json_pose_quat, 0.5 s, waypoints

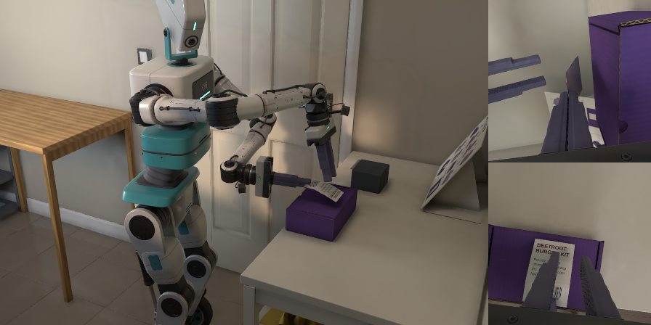R 604 -154 1026, 25 -5 -97, -20 -98 0, 30. L 530 -116 974, 100 0 -3, -3 0 -100, 0. Base. Camera 757 -1651 1694, -25 89 -39, 96 27 0
{"right": {"position": [0.604, -0.154, 1.026], "rotation": [0.012, 0.986, -0.100, 0.130], "gripper": 0.030}, "left": {"position": [0.530, -0.116, 0.974], "rotation": [0.493, -0.508, 0.509, -0.489], "gripper": 0.000}, "base": [0.000, 0.000, 0.000]}

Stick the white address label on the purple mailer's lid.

{"right": {"position": [0.616, -0.132, 0.967], "rotation": [0.006, 0.992, -0.103, 0.072]}, "left": {"position": [0.527, -0.116, 0.947], "rotation": [0.465, -0.533, 0.549, -0.445]}}
